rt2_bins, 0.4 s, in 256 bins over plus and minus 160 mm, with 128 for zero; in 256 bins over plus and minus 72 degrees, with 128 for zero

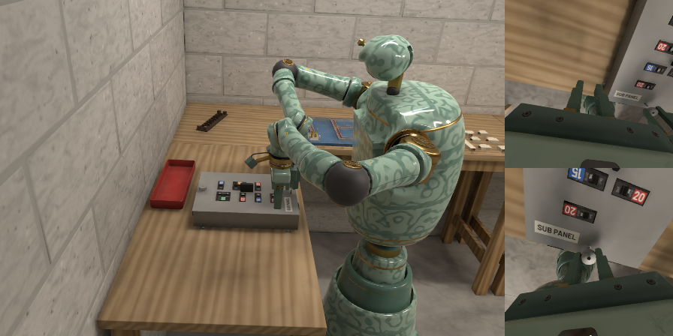R 347 -10 959, 1 0 -100, 50 -87 0, 25. L 410 192 1012, 0 0 -100, 0 -100 0, 22. Base. Camera 506 1212 1661, -2 -88 -47, -100 0 4

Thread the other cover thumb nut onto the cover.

0 128 128 120 129 128 128 255 128 128 128 128 128 128 205 128 128 128
